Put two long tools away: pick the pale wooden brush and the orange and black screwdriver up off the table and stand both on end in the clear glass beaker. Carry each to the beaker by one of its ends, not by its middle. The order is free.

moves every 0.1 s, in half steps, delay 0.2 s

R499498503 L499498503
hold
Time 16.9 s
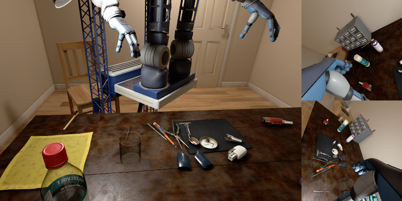C527 R476530410500600500578500438080t513490603i518589604m503590605r489590602e507456477 L593514414500600500422500562081t513510603i518411604m503411605r489410602e549456509

Li501500500r500509501
R498500501 L498498501m501500500r500536496
Li502500500m502500500r502553473
Lr502543457
Lr502520463
hold
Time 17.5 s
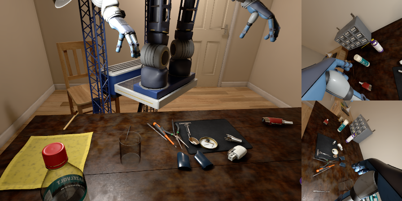C527 R476530410500600500578500438080t513490603i518589604m503590605r489590602e507456477 L593514414500600500422500562081t513510603i519411604m505411605r490457587e549456509

Lr500501494
Lt500499500i500501500m500501500r500499495
L494504500500504500500t500488501i500515501m500512500
L485512495500510500500t500488501
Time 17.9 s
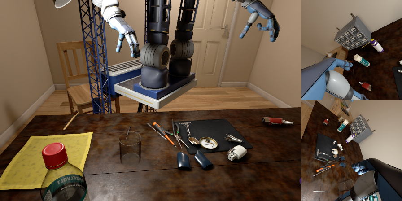C527 R476530410500600500578500438080t513490603i518589604m503590605r489590602e507456477 L593514414500600500422500562081t513511603i520411604m505411605r491467559e549456509

L474522489500518500500t500486501i500512500m500512500
L463532482500526500500t500487500i500511500m500512500
L453540480500532500500t500487500i500512500m500512500
L449546479500536500500t500487500i500512500m500512500
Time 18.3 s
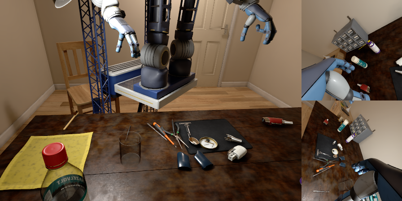C527 R476530410500600500578500438080t513490603i518589604m503590605r489590602e507456477 L589518412500600500428500570058t513496605i520427605m505424605r491466555e548456508

L447548480498538501500t500490500i500505500m500511500
L447550480498538501500t500497500i500504500m500505500
L445550481500538500500t500497500m500504500
L446548482500536500500t500497499i500503499m500502499
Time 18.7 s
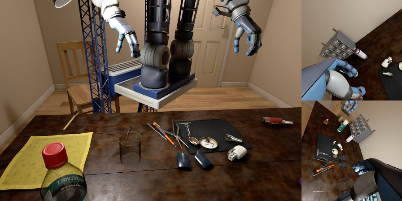C527 R476530410500600500578500438080t513490603i518589604m503590605r489590602e507456477 L578528407500600500450500587031t513482605i520439605m505439605r491466555e549456505

L445550485500536500500t500491498i500505499m500505499r500500498
L443550486500538500500t500497500i500502500m500502500r501500500
L444550488498538501500t500502501i500499501m500499501r500500501
L443550490498538501500t500504501
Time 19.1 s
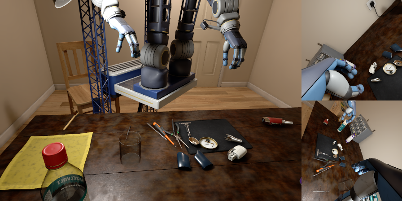C527 R476530410500600500578500438080t513490603i518589604m503590605r489590602e507456477 L566540402500600500477500597021t513477604i520443605m505443605r491466554e550458499

L441550493500538500500m500499500
L441552493500538500500
L442552495500538500500
L440552495500536500500
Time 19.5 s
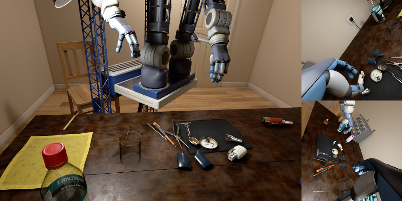C527 R476530410500600500578500438080t513490603i518589604m503590605r489590602e507456477 L553551400500600500506500600026t513480605i520442606m505442605r491466556e556460492

L437554499500536500500
L438554501500538500500
L439554502500538500500
L438554505498538501500
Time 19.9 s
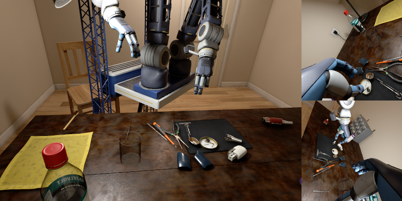C527 R476530410500600500578500438080t513490603i518589604m503590605r489590602e507456477 L540564399500600500534500594026t513480605i520442606m505442605r491466556e564466482

L436554508498538501500
L437556510500538500500
L433556511500538500500
L432556514500536500500
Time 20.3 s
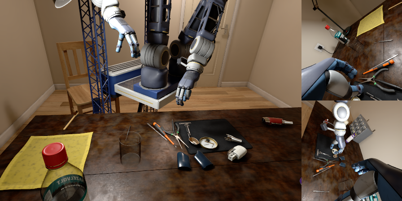C527 R476530410500600500578500438080t513490603i518589604m503590605r489590602e507456477 L526576400500600500560500580026t513480605i520442606m505442605r491466556e571475470

L436554517500534500500
L440552517500534500500
L452540514500528500500
L466528511500518500500
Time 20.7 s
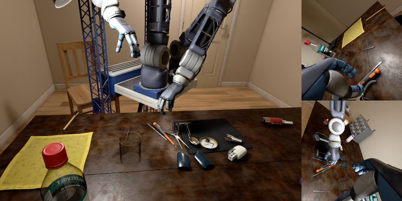C527 R476530410500600500578500438080t513490603i518589604m503590605r489590602e507456477 L512589402500600500579500561026t513480605i520442606m505442605r491466556e571486458

L481514505500508500500
L493504503500504500500
hold
hold
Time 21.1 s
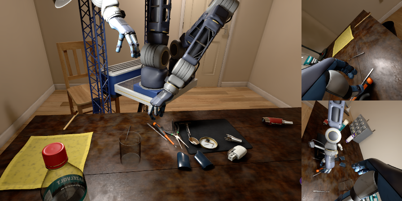C527 R476530410500600500578500438080t513490603i518589604m503590605r489590602e507456477 L505594404500600500586500551026t513480605i520442606m505442605r491466556e570490454

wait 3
L499498503
hold
L499498503
hold
hold
L501512502
L502530499
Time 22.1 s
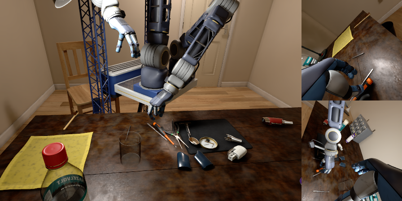C527 R476530410500600500578500438080t513490603i518589604m503590605r489590602e507456477 L505594404500600500586500551026t513480605i520442606m505442605r491466556e570489454

L502540499
L502540499
L501536502
L499526503
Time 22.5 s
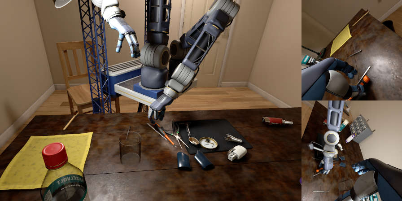C527 R476530410500600500578500438080t513490603i518589604m503590605r489590602e507456477 L506601404500600500586500550026t513480605i520442606m505442605r491466556e571495450

L498512501
hold
L501500502
hold
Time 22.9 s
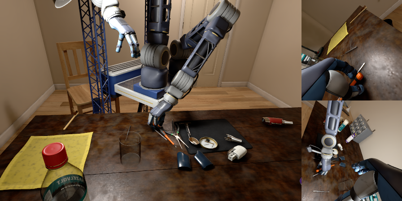C527 R476530410500600500578500438080t513490603i518589604m503590605r489590602e507456477 L506606404500600500586500550026t513480605i520442606m505442605r491466556e571498448

Lm500499501
Lt500494500i500506500m500504501
Lm500504500
Li500507500m500505500
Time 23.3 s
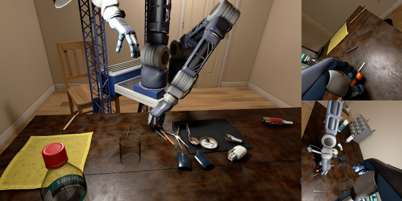C527 R476530410500600500578500438080t513490603i518589604m503590605r489590602e507456477 L506606404500600500586500550024t513479605i520443606m505443605r491466556e571498448

Lt500495500i500507500m500505500
Lt500495500i500501499m500505500
Lt500497499i500503499m500500499
Lt501490497i499505498m500502499r500500498
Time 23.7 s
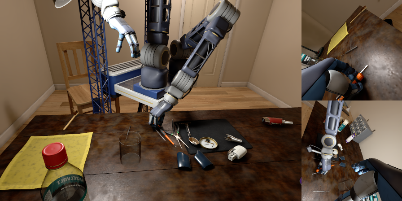C527 R476530410500600500578500438080t513490603i518589604m503590605r489590602e507456477 L506606404500600500586500550014t513475605i520449606m505448605r491466556e571498448

Lt501485495i499508498m500505498
Lt501484494i498509497m500506497r500500497
Lt502484494i498510497m499507497
Lm499508497r500500498
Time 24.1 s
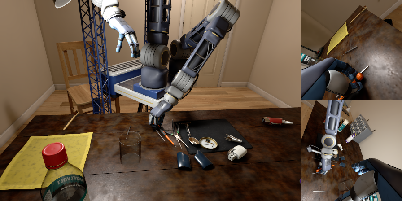C527 R476530410500600500578500438080t513490603i518589604m503590605r489590602e507456477 L506606404500600500586500551012t513473604i520449606m506448605r491466554e571498448

Lt502486496i499509498m499507498r500500498
Lt502485495i499509497m500507497r500500498
L498492501t502484495r500500498
L498478501501498502500r500500498
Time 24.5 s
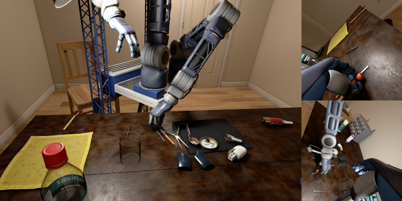C527 R476530410500600500578500438080t513490603i518589604m503590605r489590602e507456477 L506606404500600500586500551011t513473604i520450606m505448605r491466551e571498448

L497456499504498505500t501488497i498506498m500505499r500499498
L496434495507498508500r500499498
L490418487511496511500m500505498r500499498
L482412477515494516500
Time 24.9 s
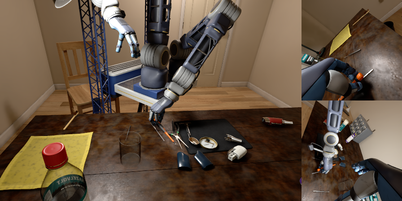C527 R476530410500600500578500438080t513490603i518589604m503590605r489590602e507456477 L506597403497600503586501552012t512474605i520450606m505448606r491465549e573494452

L474412467519494521500
L469414460522494524500
L468416457522492524500
L466418457522492524500
